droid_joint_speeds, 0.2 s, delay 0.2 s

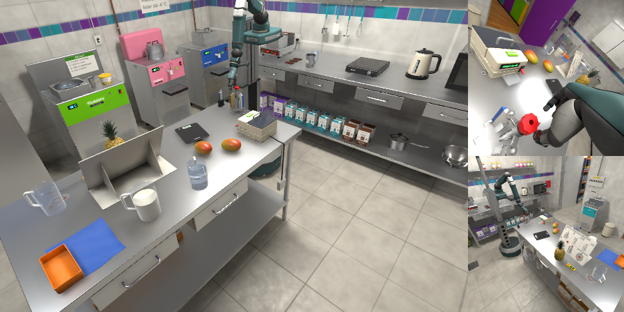R joints 75 54 110 -21 0, 219 -522 1094, 0 0 -100, 26 -97 0, 25, tips 10 19 124, 15 76 126, 6 43 74. Torso joints 980. Base. Camera 1484 -1836 1823, -57 58 -59, 74 67 -5

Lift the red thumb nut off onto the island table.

[-0.05, -0.04, 0.08, -0.04, 0.00, 0.72, 0.007, -0.020, 0.002, 0.000, 0.000, 0.000, 0.000, 0.000, 0.000, 0.000, 0.000, 0.000, 0.00]
